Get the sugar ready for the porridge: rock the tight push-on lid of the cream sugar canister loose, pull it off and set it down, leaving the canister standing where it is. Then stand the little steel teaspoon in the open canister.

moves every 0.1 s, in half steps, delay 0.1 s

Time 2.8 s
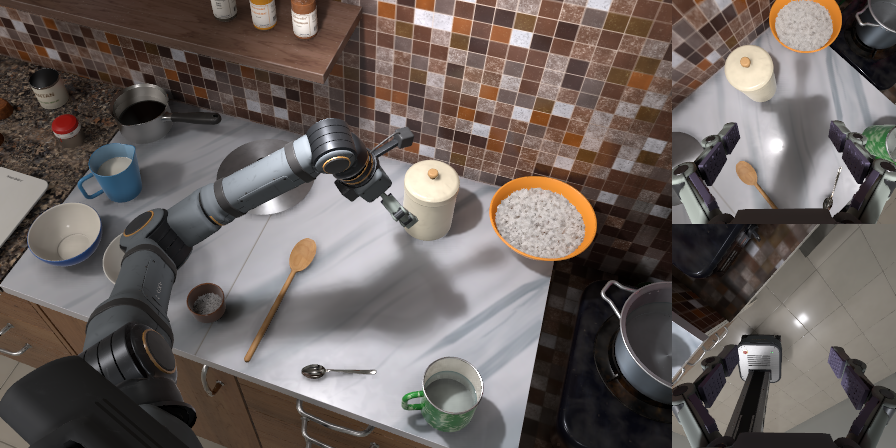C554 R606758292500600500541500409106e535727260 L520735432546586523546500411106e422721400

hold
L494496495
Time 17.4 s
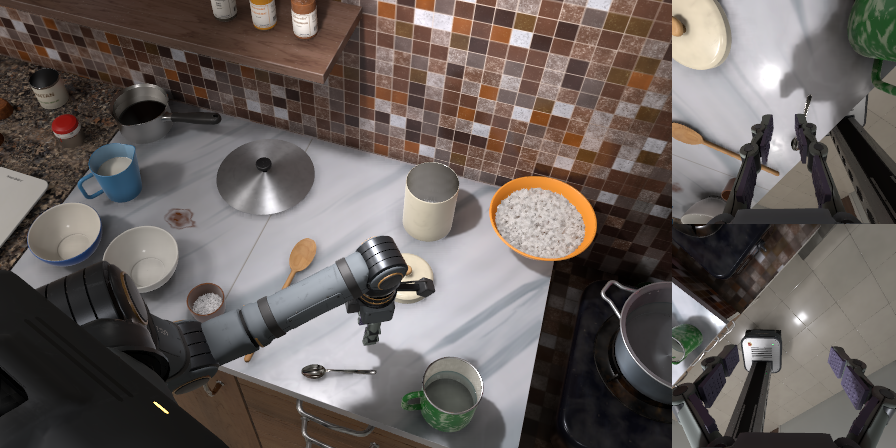C554 R606723292500600500541500409106e535692260 L506774386490599503516504401026e437728352

L478520459492518513500
hold
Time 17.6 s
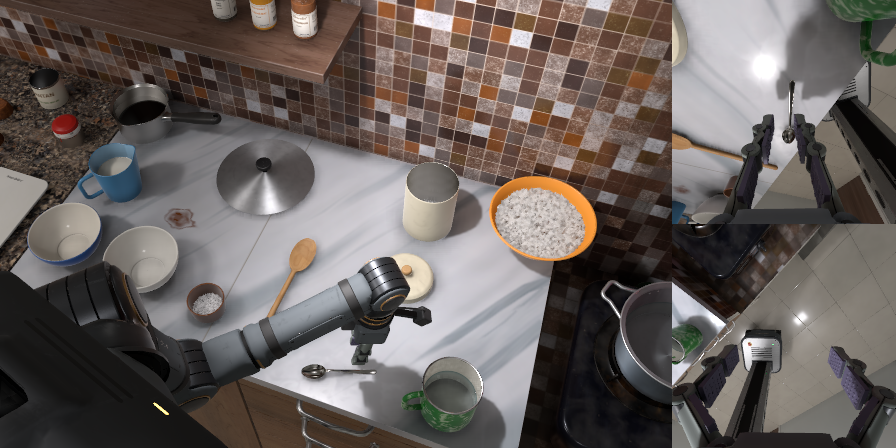C554 R606723292500600500541500409106e535692260 L502777379482598501504502400026e438729346

hold
hold
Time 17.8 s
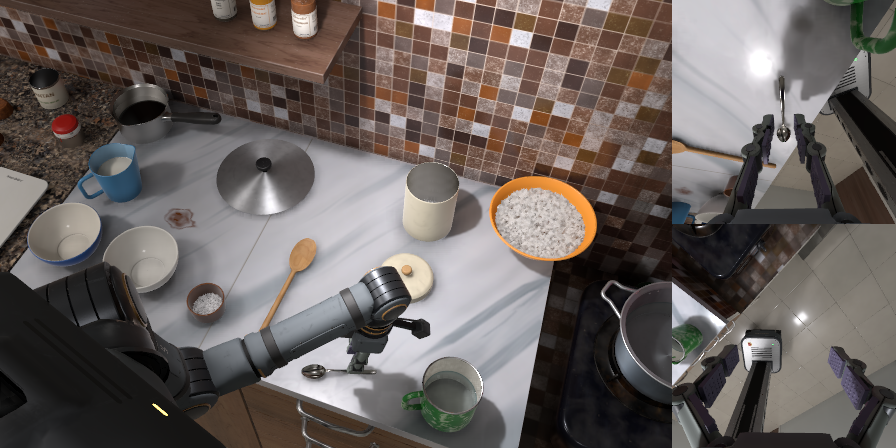C554 R606723292500600500541500409106e535692260 L501779377480598500501500400026e438729344

hold
L498512500501502510500
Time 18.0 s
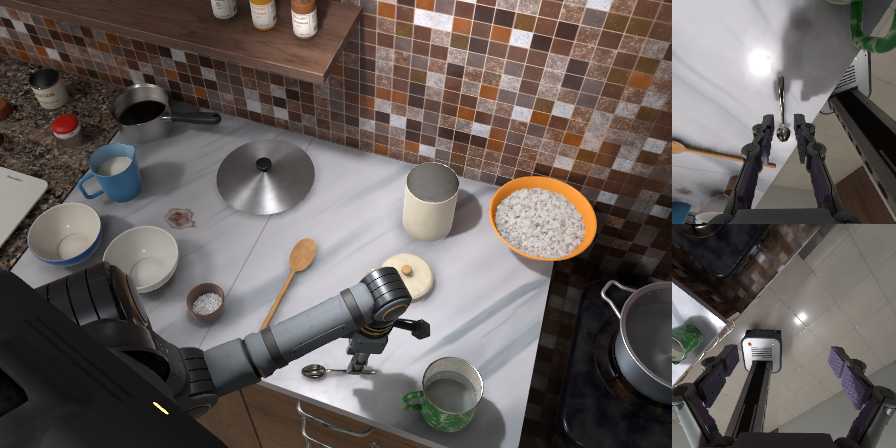C554 R606723292500600500541500409106e535692260 L501779377480598500501500400026e438729344

L500526500500502518500
L502544500501502528500
